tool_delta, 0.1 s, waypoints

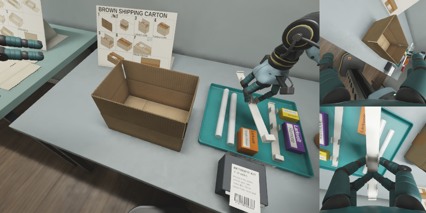R 314 377 348, -4 100 6, -100 -4 -1, 21, tips 19 -19 131, 19 19 131, -19 7 127, -19 -6 127. L -301 216 243, 47 82 33, 78 -56 28, 112, tips 19 87 118, 19 -86 119, -19 -88 118, -19 88 118. Base. Head 0 52. Camera 546, 0 79 62, 100 0 0

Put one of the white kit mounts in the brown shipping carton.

R495604429494495462484t500508497i500486495m500501500r500499500 L500500500500500500500t500501500i500498500m500500500r500500500 B500499500 E499500
